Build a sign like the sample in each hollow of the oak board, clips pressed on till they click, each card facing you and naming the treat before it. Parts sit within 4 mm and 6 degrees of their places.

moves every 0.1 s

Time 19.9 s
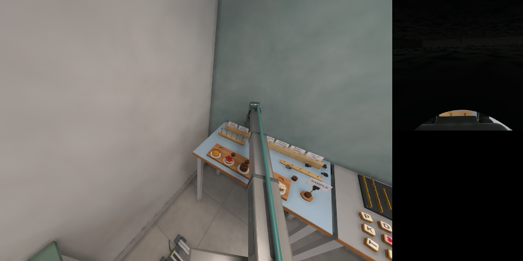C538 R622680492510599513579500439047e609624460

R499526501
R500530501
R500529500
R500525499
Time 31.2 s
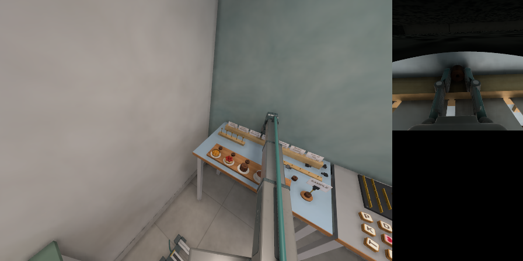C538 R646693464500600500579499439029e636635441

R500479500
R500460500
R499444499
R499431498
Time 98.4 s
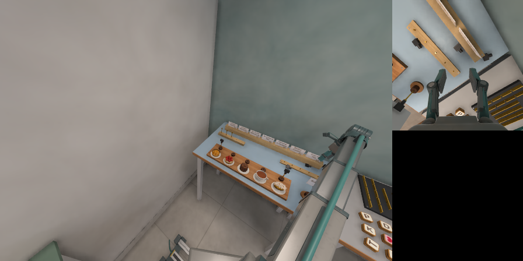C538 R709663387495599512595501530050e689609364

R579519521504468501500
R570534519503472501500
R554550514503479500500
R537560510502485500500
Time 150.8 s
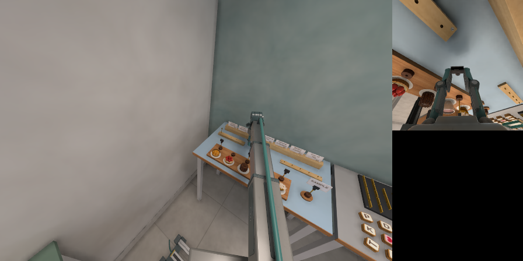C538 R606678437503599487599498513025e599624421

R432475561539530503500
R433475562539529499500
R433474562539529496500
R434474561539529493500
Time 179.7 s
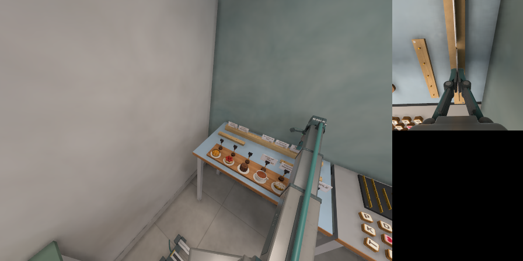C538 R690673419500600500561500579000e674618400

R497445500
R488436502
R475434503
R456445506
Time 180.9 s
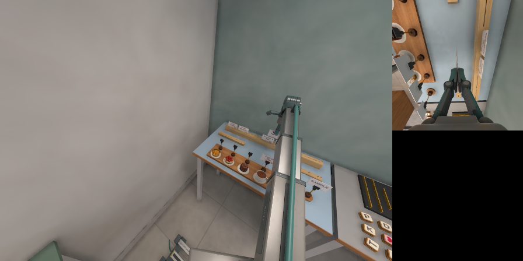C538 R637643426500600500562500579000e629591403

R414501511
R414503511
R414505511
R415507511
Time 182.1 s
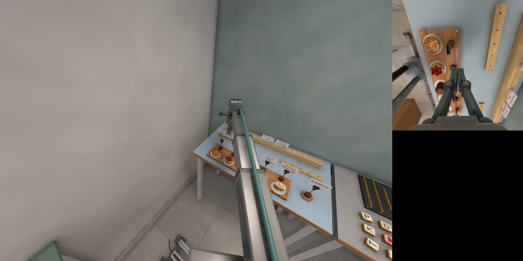C538 R559652435500600500561500579000e560599411

R456510505
R474505503
hold
R495501501
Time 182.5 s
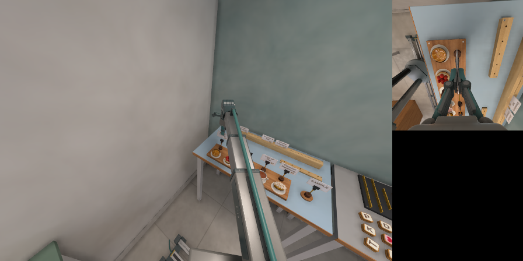C538 R551654436500600500561500579000e551601412

hold
hold
hold
R502504499
R503508497
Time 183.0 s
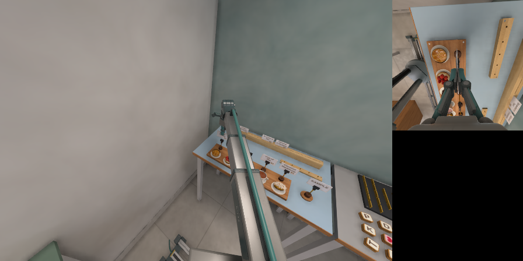C538 R551654436500600500561500579000e550601412

R503512497
R502513498
R501513499
R501512500
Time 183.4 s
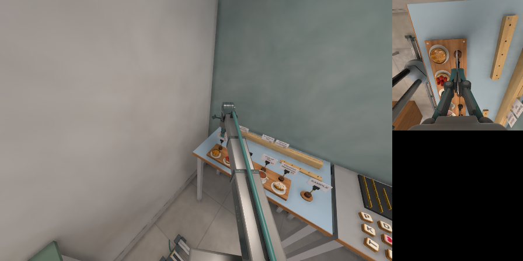C538 R551658436500600500561500579000e551605411

R500511500
R500510500
R500508500
hold
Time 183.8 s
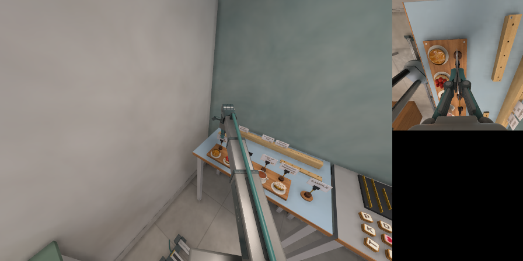C538 R551661436500600500561500579000e551607411

R499502501
hold
hold
R499501501
R499500501
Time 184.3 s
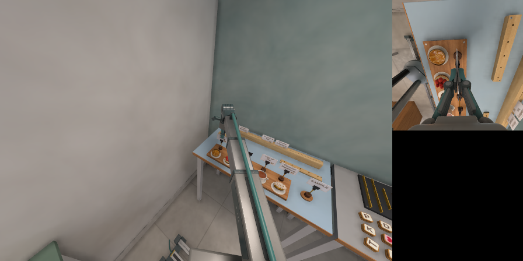C538 R551661436500600500561500579000e551608411

R500498500
R500498500
hold
R500500500
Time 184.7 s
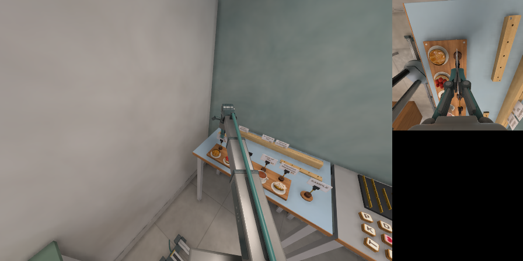C538 R551661436500600500561500579000e551607411

R500502500
R500503500
hold
hold
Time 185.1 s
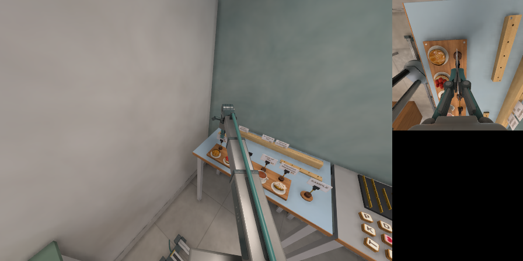C538 R551661436500600500561500579000e551607411

hold
R500501500500500500510
R500501500500500500508
hold
hold
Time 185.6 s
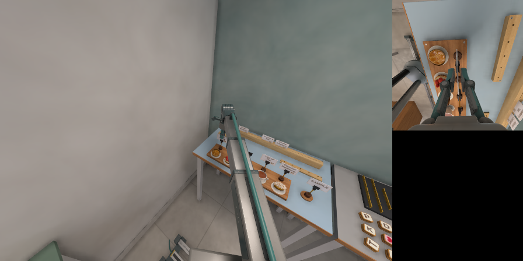C538 R551662436500600500561500579014e551608411

hold
hold
R500495500
R500487500
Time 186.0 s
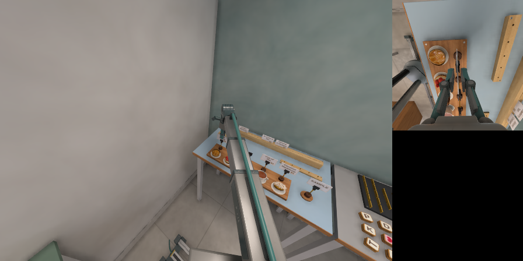C538 R551661436500600500561500579014e551608411

R501480502
R502476504
R506481512500500500506
R513491522
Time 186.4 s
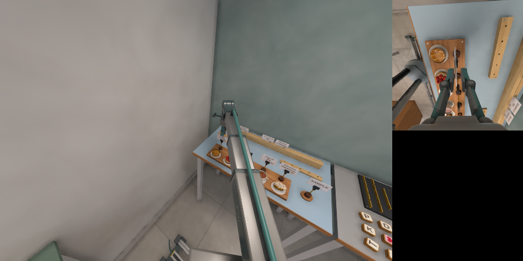C538 R552655438500600500561500579014e551602412

R521502536
R529509550
R534513560
R538515566
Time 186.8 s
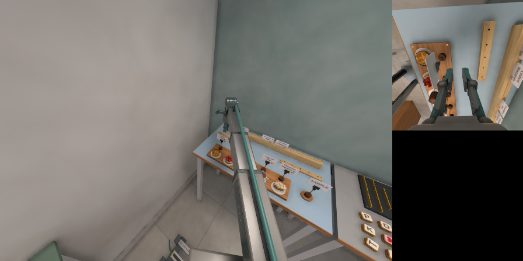C538 R560657452500600500561500579020e558603425

R540516568
R540517569
R540517570
R540517570
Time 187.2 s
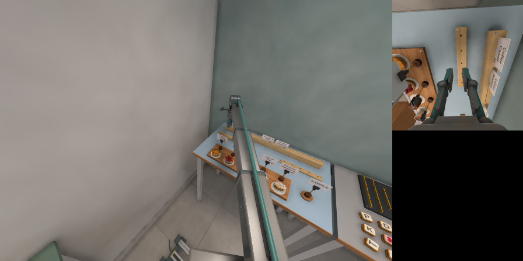C538 R572662474500600499561501579020e569607447

R539515568
R537515563
R531513554
R524510541
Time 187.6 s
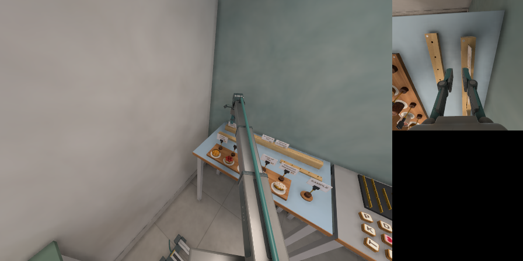C538 R583667493500600499561501579020e579611467

R516506527
R509503515
hold
hold
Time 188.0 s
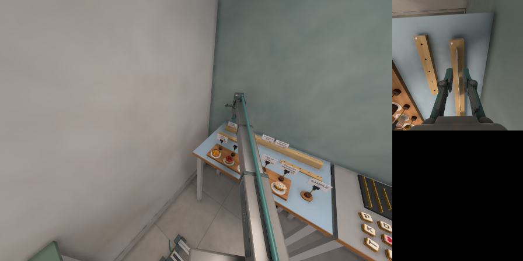C538 R586668499500600500561500579020e583612474

hold
hold
R500509499
R501517498
R501524498
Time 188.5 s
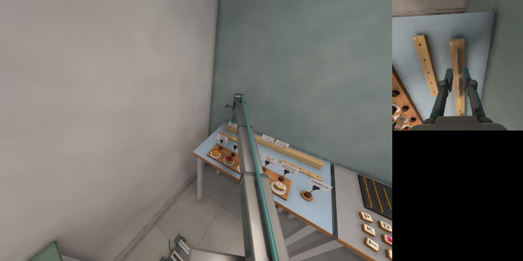C538 R587671498500600500561500579020e583614474

R501524499
R500518500
R500510500500500500480
hold
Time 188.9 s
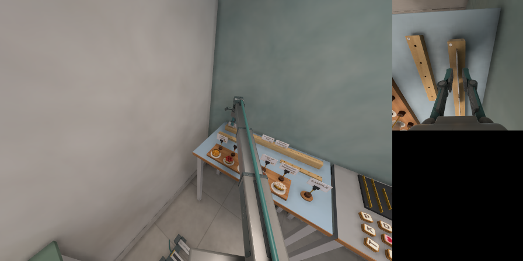C538 R587676498500600500561500579017e583620474

hold
hold
hold
hold
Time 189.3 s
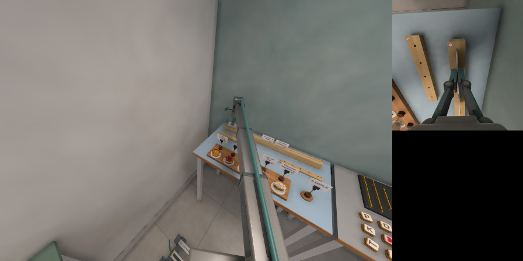C538 R587676498500600500561500579000e583620474

R500498500
R500490500
R500478499
R500459496
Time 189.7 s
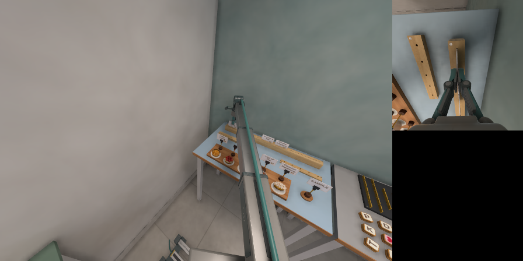C538 R587673498500600500561500579000e583618473

R501443490
R502437476
R503441461
R504456441
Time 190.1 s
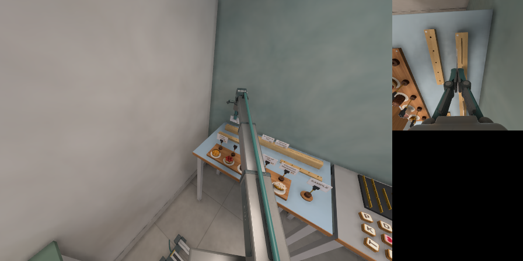C538 R587654491500600500561500579000e584602468

R505473427
R506489417
R507498413
R508503411
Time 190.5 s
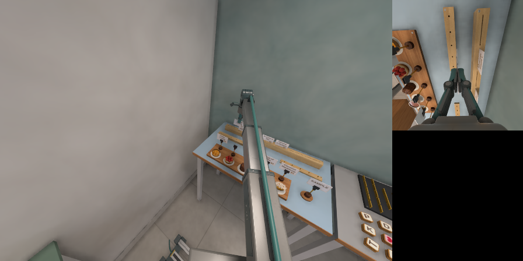C538 R589650466500600500562500579000e585597445

R507505411
R507506411
R507506411
R507506410
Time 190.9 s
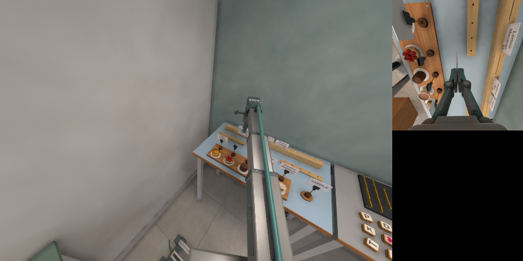C538 R592652438500600500561500579000e586599417

R507506411
R506506414
R506505421
R504504436
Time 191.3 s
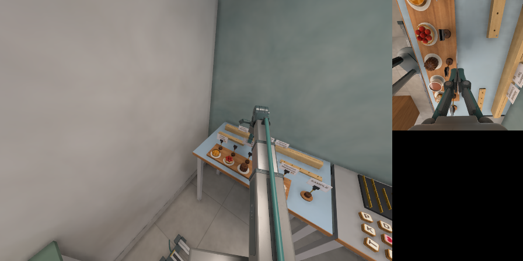C538 R594653412500600500561500579000e587601391

R504503452
R502502472
R501501486
hold
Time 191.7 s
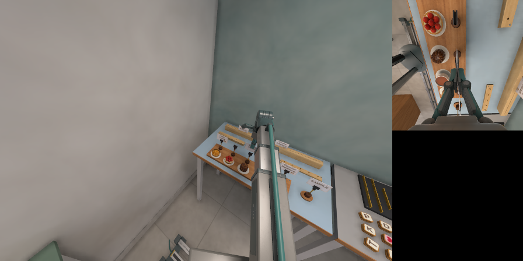C538 R595654402500600500561500579000e588602379

hold
hold
R501505499
R501510499
R501515498
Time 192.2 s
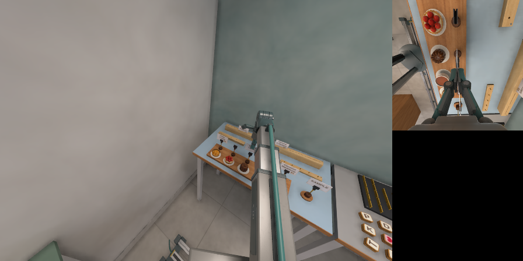C538 R595655402500600500561500579000e588603379

R501516499
R500516499
R500515500
R500511500
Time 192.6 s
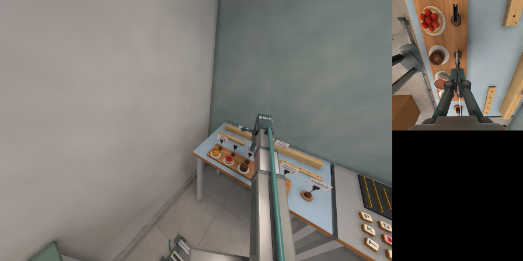C538 R595660402500600500561500579000e588607378

hold
hold
R500501500
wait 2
R500501500500500500510
R500501500500500500508
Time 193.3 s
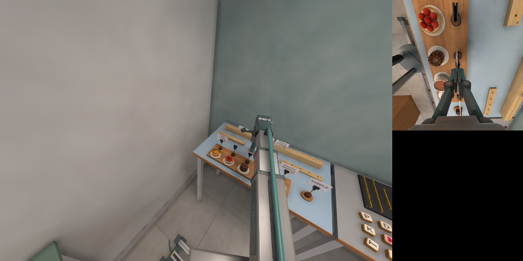C538 R595661402500600500561500579000e588608378

hold
hold
hold
hold
R500495500
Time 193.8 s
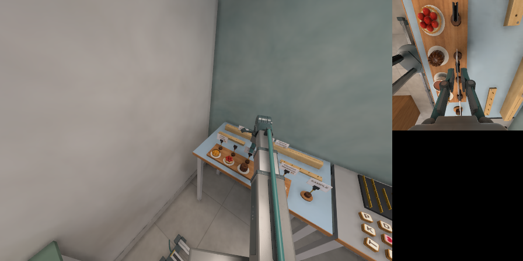C538 R595662402500600500561500579014e588608378

R500487500
R501480501
R503477503
R510481509500500500506
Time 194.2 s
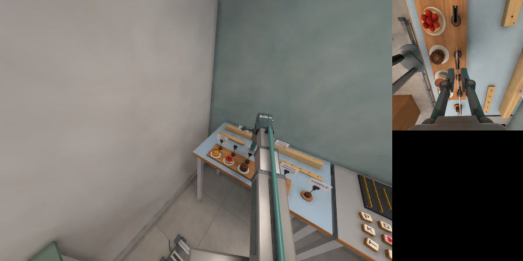C538 R595657402500600500561500579014e588604378

R519491518
R531501528
R543510539
R551513547
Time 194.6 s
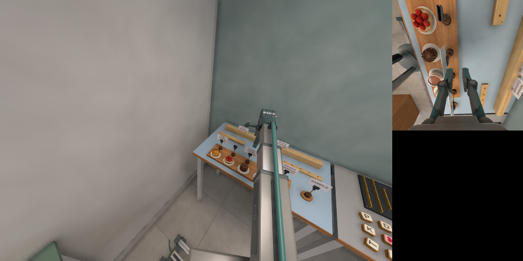C538 R603655409500600500561500579020e595603386

R557515552
R559516554
R560517554
R560516554
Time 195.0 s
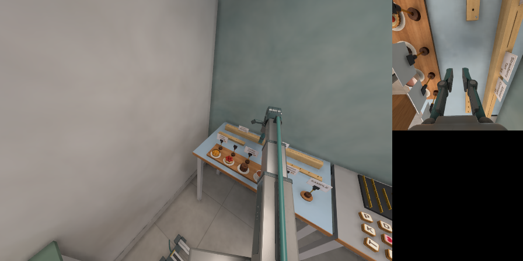C538 R621660425500600500561501579020e612606403

R559516554
R558516553
R554515550
R546513542
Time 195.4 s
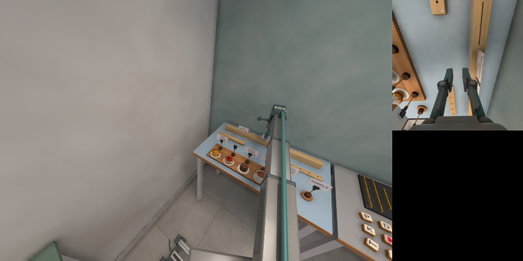C538 R638665442500600500561501579020e628610420

R536510532
R523507521
R513503512
hold
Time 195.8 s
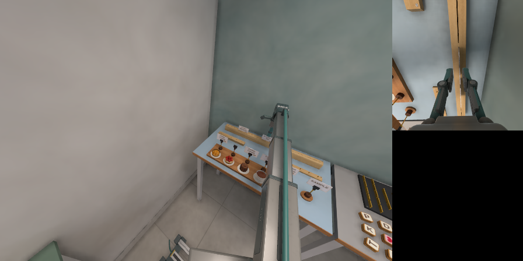C538 R648668450500600500561500579020e637613428

hold
hold
hold
R501508499
R501516499
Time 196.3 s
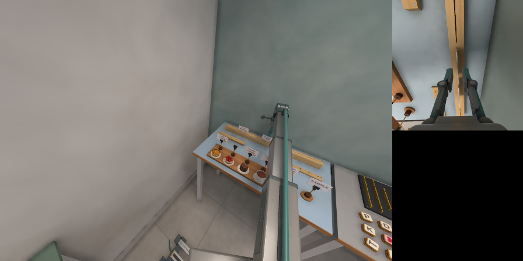C538 R648668451500600500561500579020e637613429

R501524498
R501524499
R500518499
R500510500500500500480
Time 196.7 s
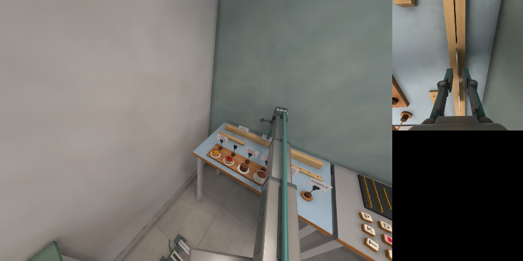C538 R649675450500600500561500579020e638619428

hold
hold
hold
hold
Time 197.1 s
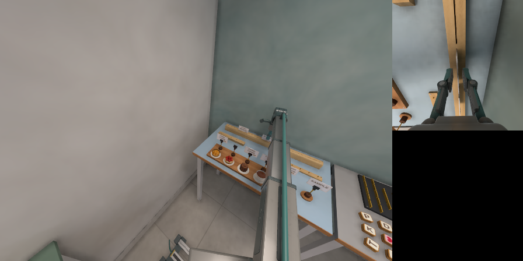C538 R649676451500600500561500579020e638620428

hold
hold
hold
hold
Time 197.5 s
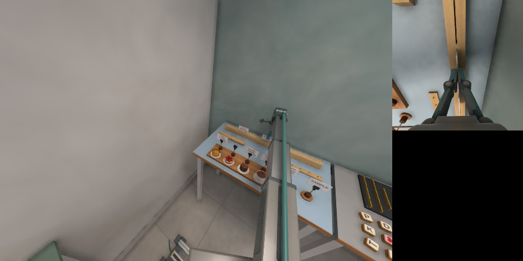C538 R649676451500600500561500579001e638620428

hold
R500499500
R500491500
R498482499
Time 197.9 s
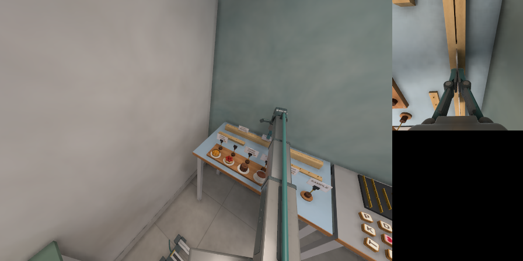C538 R649675451500600500561500579000e638620428

R491475496
R481473492
R464477485
R449481479
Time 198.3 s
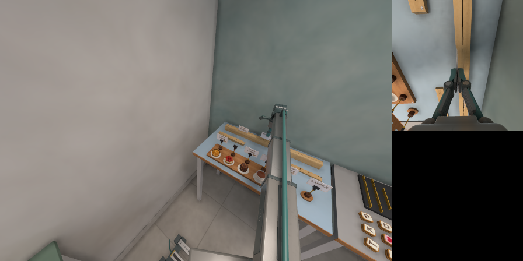C538 R642667448500600500562500579000e634613426

R436484474
R428486471
R425487470
R424487469
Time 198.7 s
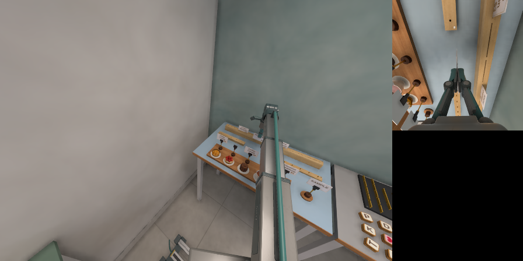C538 R620663439500600500561500579000e614609417

R423486469
R423486468
R423486469
R424487469
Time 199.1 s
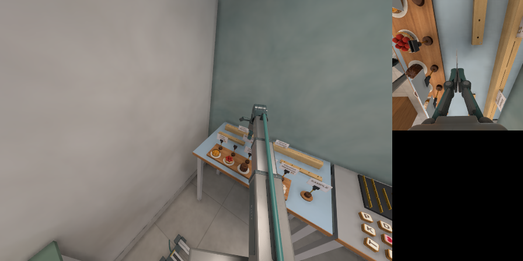C538 R597658429500600500561500579000e593605406

R428487471
R434488473
R447491478
R461493484
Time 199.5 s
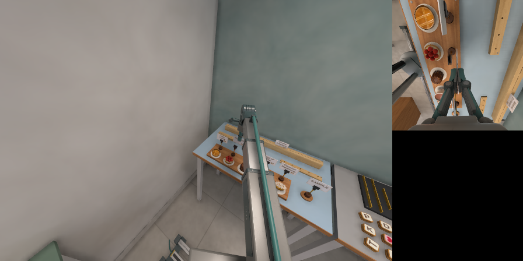C538 R577655421500600500561500579000e574602397

R477496491
hold
R496499498
hold
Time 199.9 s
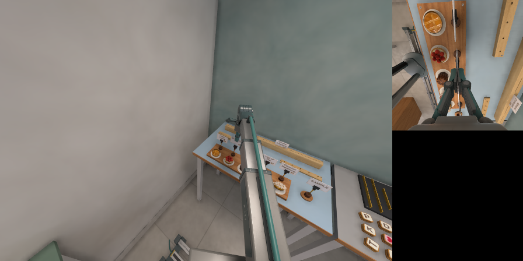C538 R573654419500600500561500579000e569602395

hold
R500500500
R500501500
R501505500
R501510500
R501514500
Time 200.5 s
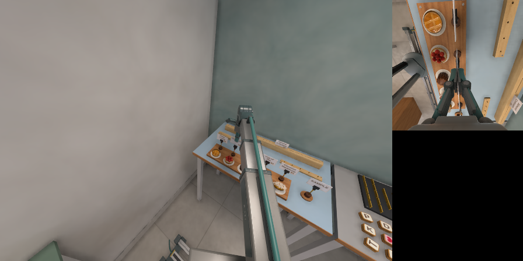C538 R573655419500600500561500579000e570602395

R501516500
R500516500
R500515499
R500511499
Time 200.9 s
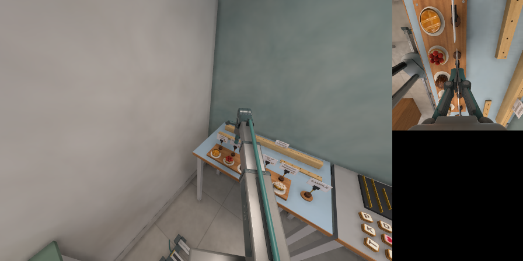C538 R573660419500600500561500579000e570607395

hold
hold
hold
R500502500500500500510
R500502500500500500508
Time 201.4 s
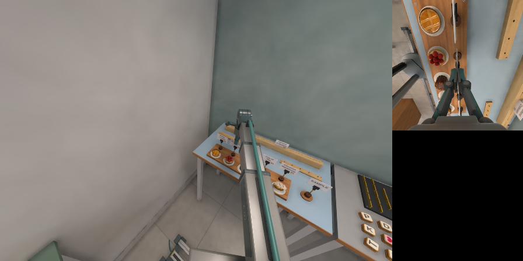C538 R573661419500600500561500579000e570608395

hold
hold
hold
hold
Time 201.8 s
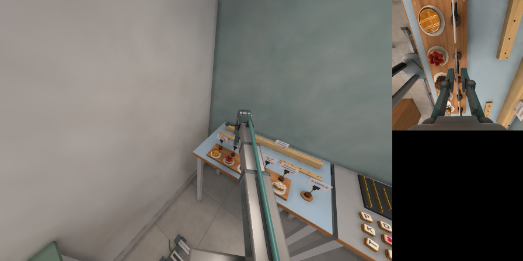C538 R573662419500600500561500579014e570608394

R500498500
R500491500
R500482500
R501476499500502500500
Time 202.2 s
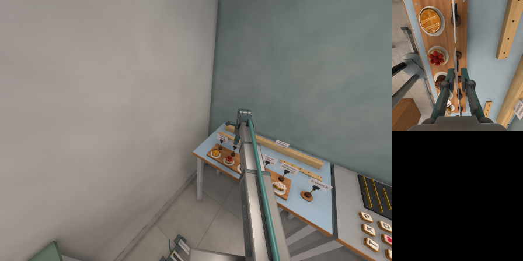C538 R573660419500600500561500579014e570606394

R502475497501505501540
R504480492502513503540
R506487487504521504540
R508491480507532506540
